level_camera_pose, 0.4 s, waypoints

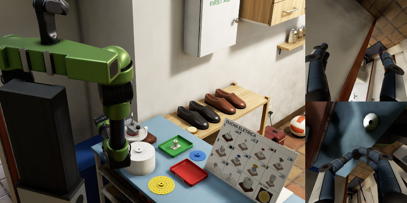R -276 1229 1639, -4 100 -4, -19 -5 -98, 13, tips 0 -16 144, 12 14 146, -12 15 146. L -855 1017 1924, -21 88 43, -37 33 -87, 126, tips 0 75 145, 12 -74 147, -12 -74 147. Base. Camera 2129, -1 49 87, 100 2 0
R431807660496600496481495402013t500500500i500500500m500500500 L286754731479588543463533413126t500500500i500500500m500500500 B500500500

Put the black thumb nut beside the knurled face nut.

R431813659496600496481495402000t500506498i500495498m500493498
